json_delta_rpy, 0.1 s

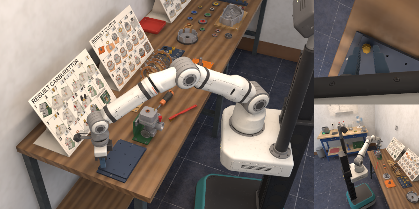R 653 338 894, 0 0 -100, 24 -97 -1, 22. Base. Camera 287 1340 2119, 11 -75 -66, -99 -14 0

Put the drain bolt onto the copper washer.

{"arm": {"position": {"x": 0.1, "y": 0.0, "z": -1.8}}}
